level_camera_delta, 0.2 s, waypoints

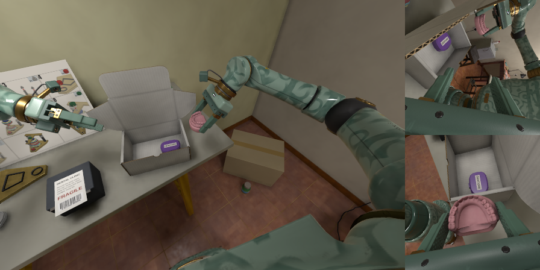R -11 371 383, -60 77 -22, -33 1 94, 75. L -308 309 304, 91 40 2, 36 -80 -48, 62. Base. Camera 519, 0 76 65, 100 0 0

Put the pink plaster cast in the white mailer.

R470501493500500500490 L498496506490495497500 B500500500
